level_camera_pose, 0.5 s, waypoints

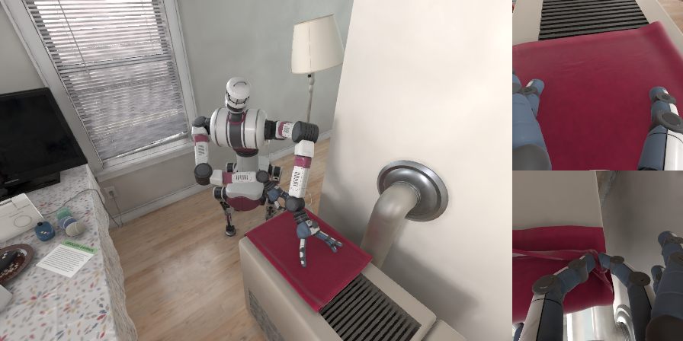R 150 943 964, 60 70 -39, 58 -5 81, 0, tips 0 -10 144, 23 77 146, 0 6 148, -23 78 145. L 236 854 596, 36 54 -76, -92 6 -39, 126, tips 0 76 145, 23 -98 134, 0 -74 146, -23 -102 129. Camera 1615, -2 57 82, 100 3 0
R537736491560570461558495581000t500500500i500500500m500500500r500500500 L559714399536554424408506461126t500500500i500500500m500500500r500500500

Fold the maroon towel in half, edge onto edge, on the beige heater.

R537735491t500512495m500475486 L558715399537553424408507461126i500495495
